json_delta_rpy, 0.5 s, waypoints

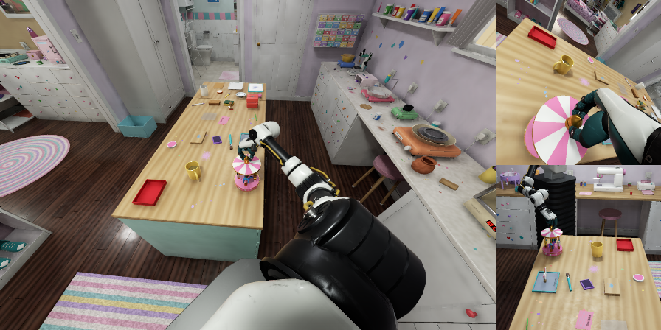R 501 -480 201, -1 -1 -100, 95 31 -1, 19, tips 16 28 124, 24 62 125, 6 62 125, -10 41 56, -22 41 51. Base. Head -44 47. Camera 48 -58 803, 50 -47 -73, -69 -72 0

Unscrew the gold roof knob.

{"arm": {"position": {"x": 0.8, "y": 0.2, "z": 0.4}, "rotation": {"roll": 0.6, "pitch": -0.3, "yaw": 37.3}, "grip": 0.05, "thumb": {"thumb_x": -0.4, "thumb_y": 15.0, "thumb_z": -4.1}, "index": {"index_x": -1.0, "index_y": -6.9, "index_z": -2.5}, "middle": {"middle_x": 0.6, "middle_y": -8.5, "middle_z": -3.8}, "ring": {"ring_x": -0.2, "ring_y": 2.2, "ring_z": -1.2}, "little": {"little_x": 0.5, "little_y": -0.5, "little_z": 0.2}}, "base": {"forward": -0.2, "left": -0.1, "turn_left": 0.0}}
